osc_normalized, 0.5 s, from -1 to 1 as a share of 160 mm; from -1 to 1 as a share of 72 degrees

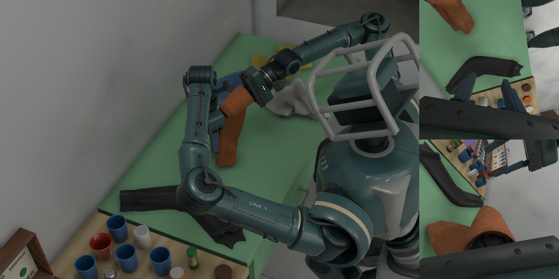R 451 -90 992, 50 80 -33, 31 19 93, 4. L 431 69 1008, -1 0 -100, -85 53 1, 50. Base. Camera -220 1115 2174, 38 -62 -68, -89 -46 -8

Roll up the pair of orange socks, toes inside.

[0.000, 0.000, 0.000, -0.188, -0.303, 0.125, 1.00, 0.000, 0.000, 0.000, 0.000, 0.000, 0.000, 0.09, 0.000, 0.000, 0.000]
